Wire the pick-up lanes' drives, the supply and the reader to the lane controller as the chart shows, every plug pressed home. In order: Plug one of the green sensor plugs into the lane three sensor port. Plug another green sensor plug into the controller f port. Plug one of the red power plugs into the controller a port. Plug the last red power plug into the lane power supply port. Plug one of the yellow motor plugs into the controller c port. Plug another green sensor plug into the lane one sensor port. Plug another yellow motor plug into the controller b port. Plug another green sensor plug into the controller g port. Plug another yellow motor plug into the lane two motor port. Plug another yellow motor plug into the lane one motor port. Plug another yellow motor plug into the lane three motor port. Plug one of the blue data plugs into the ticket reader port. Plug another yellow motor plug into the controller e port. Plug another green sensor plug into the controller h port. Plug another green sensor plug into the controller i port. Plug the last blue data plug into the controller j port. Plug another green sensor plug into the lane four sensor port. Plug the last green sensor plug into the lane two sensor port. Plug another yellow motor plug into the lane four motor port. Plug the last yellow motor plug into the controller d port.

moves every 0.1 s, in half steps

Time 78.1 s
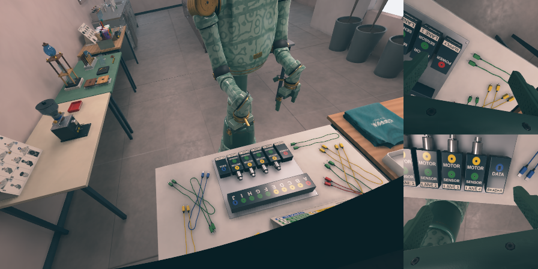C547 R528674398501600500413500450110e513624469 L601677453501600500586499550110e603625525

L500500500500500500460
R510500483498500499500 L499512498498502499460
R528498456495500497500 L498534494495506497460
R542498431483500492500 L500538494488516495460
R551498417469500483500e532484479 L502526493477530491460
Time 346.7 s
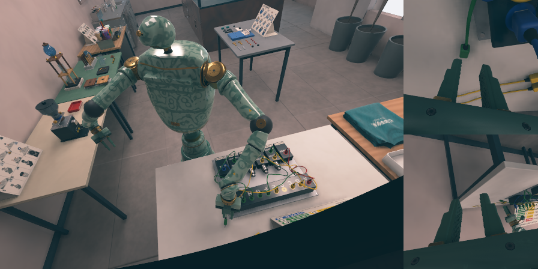C547 R328712431554565447570500572026e346631431 L505733323494596473598500478026e547641384

L494508500
L494508500
L494508500500498500500
L496508499
L496508499
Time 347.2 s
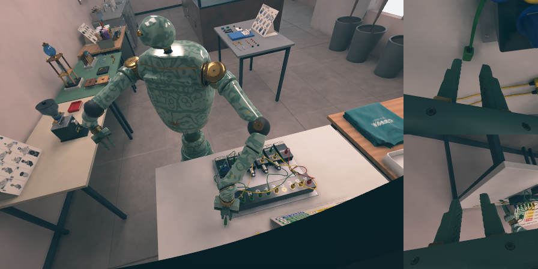C547 R328712431554565447570500572026e346631431 L503736322494596474598500479026e544643384

L495510497
L495510497
L496508499500498500500
L496508499
L498510499
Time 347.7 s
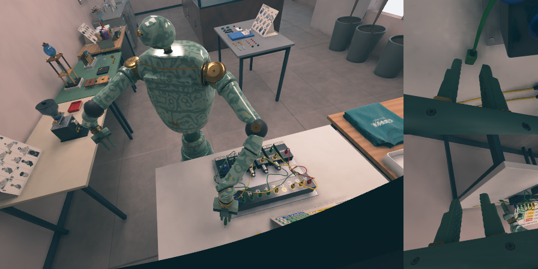C547 R328712431554565447570500572026e346631431 L502739322494596474598500480026e542645383

L499510498
L499510498
L499510498
L498508499
L500506500
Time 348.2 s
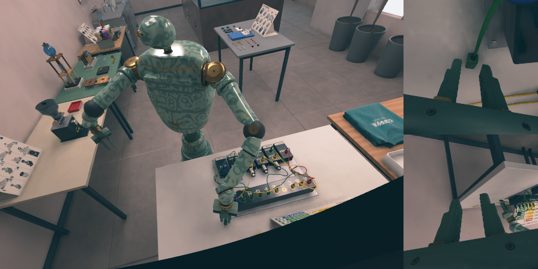C547 R328712431554565447570500572026e346631431 L501741321494596474598500479026e540647383

L500506500
L499508498
L499508498
L500506500
L500506500
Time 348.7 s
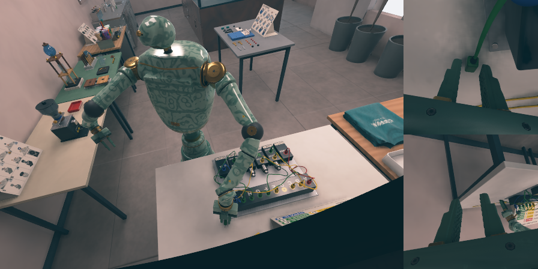C547 R328712431554565447570500572026e346631431 L501744321495596474598500480026e538648383

L499506498
hold
hold
L501500502500500500474
hold
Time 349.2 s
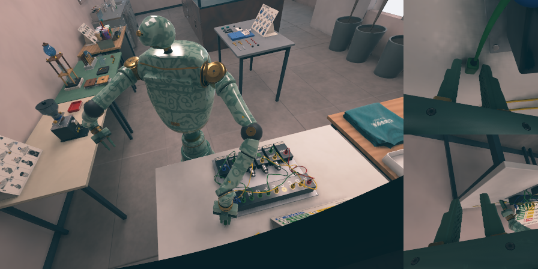C547 R328712431554565447570500572026e346631431 L501745320494596474598500480015e537649383

hold
hold
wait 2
L502462501504504499500
L510422506510508497500
L523400519521518494500e544436493
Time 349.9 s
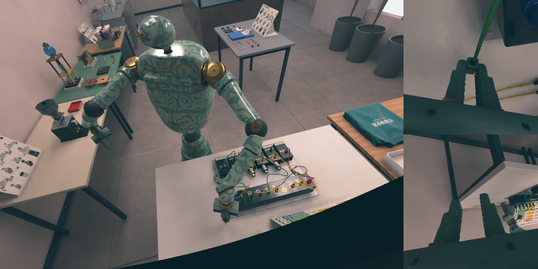C547 R328712431554565447570500572026e346631431 L503734322495598479597500475014e542644382

L535396532530528490500
L545396538536532487500
L552400542537536484500
L553404546537538482500
L556406547536538478500
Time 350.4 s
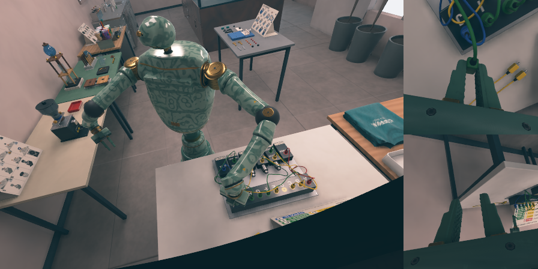C547 R328712431554565447570500572026e346631431 L516706333507599509584499445014e551629383

L557414553533538477500
L559424561529538476500
L565442574526540475500
L567462584526542473500
L569478591522542472500
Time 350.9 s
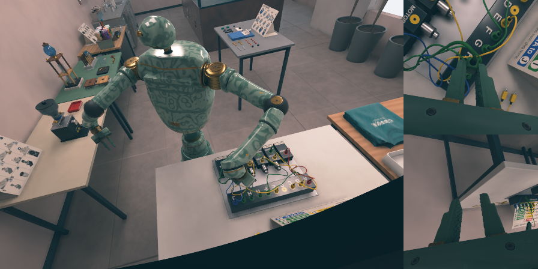C547 R328712431554565447570500572026e346631431 L533691352536590524557499418014e559621388

L568490596518542473500
L568496602516542473500
L566500603512542474500
L559508607509544477500
L544520606507542480500
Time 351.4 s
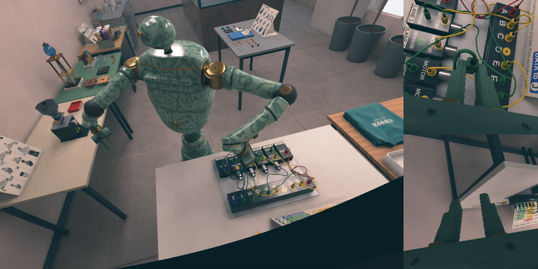C547 R328712431554565447570500572026e346631431 L550692380564576511519499402014e572619402

L526536607506540482500
L506550604502538485500
L490558596501536489500
L480564590502534493500e458562459
L477568587501530496500
